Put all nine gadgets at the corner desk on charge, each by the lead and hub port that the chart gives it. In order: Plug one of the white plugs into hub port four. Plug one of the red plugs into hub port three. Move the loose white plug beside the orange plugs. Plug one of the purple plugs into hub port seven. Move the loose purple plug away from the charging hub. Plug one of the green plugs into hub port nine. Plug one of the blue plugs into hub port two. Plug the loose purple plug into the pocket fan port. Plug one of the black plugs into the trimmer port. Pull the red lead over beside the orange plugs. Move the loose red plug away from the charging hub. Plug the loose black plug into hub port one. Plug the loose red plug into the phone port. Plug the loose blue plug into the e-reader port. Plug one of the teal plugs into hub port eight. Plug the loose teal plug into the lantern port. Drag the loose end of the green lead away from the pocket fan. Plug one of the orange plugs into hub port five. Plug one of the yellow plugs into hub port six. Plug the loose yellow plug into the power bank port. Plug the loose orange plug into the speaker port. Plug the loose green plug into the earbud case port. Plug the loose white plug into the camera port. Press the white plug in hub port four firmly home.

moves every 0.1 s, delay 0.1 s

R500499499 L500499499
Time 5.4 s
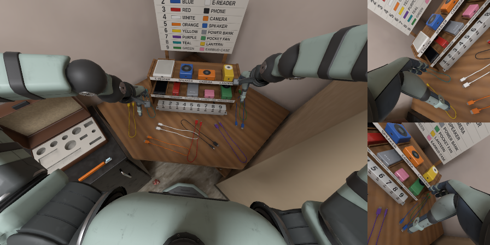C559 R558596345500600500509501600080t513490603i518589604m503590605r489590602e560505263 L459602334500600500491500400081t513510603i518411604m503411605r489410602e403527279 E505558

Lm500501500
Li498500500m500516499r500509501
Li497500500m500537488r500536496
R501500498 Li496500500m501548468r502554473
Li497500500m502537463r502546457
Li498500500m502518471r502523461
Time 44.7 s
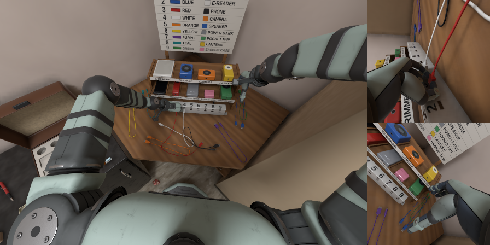C559 R558597345499600499509501600080t513490603i518589604m503590605r489590602e560506264 L490661372511582556401504514005t516474591i515450592m505462553r491464547e442567314 E505558

L500493501502500507500i500499500
L500486497502500508500t500501500
L500477488501500504500t500501500i500499500
L499470482499498499500t499503500i499496500m500501502r500501502
L497474480496491498500t498506500i499493500m500500505r500502505
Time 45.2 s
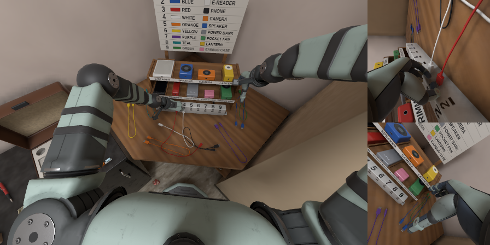C559 R557597345499600499509501600080t513490603i518589604m503590605r489590602e559505262 L490654369504581558401495513008t517476591i516449592m505462553r491464547e445557312 E505558

L495484481494483499500t498504500m500500505r500502506
L493491481491477499500t498501500m500500505r500501505e497479492
L489492480490473499500m500500505r500500504e496480492
L485494480490471498500m500501504
L481496481490471497500r500500502
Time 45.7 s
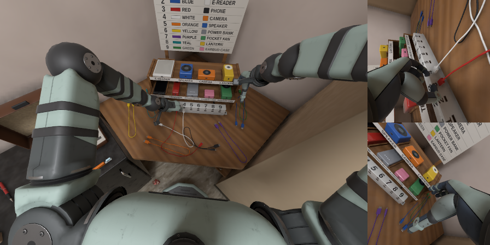C559 R557596345499600499509501600080t513490603i518589604m503590605r489590602e560505262 L485647359487589544403497477014t514479591i515442592m505463560r491466554e443543308 E505558

L479501484490471495500
L478505488491470494500m500500501
L478510490492471493500
L477513492493471493500
L477515493493471492500
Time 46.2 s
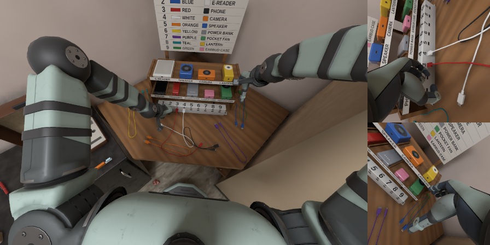C559 R557596345499600499509501600080t513490603i518589604m503590605r489590602e560505263 L474650352481596520428499431014t514479591i515442592m505464562r491466555e439539306 E505558

L478516494494472492500
L479517495496479493500e486516504
L482515496498487496500e486516503
L489509497500494498500
L496503498
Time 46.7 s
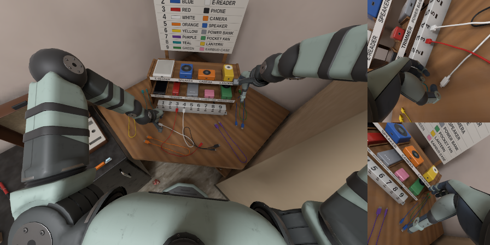C559 R558596345499600499509501600080t513490603i518589604m503590605r489590602e560505263 L463658349487599506458500409014t514479591i515442592m505464563r491466555e433546308 E505558

L500500499500499500500
L501499499
hold
hold
hold
L503510499500501500500
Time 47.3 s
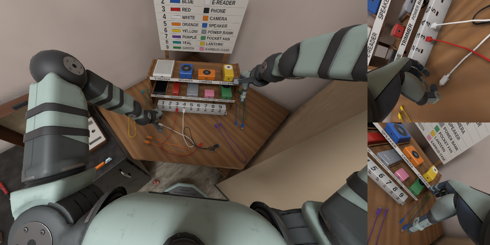C559 R557596345499600499509501600080t513490603i518589604m503590605r489590602e560505262 L463659349487599506460500408014t514479591i515442592m505464563r491466555e432546308 E505558

L506520498
L505522498
L502518499
L500514499
L500509499t501498500i500503500
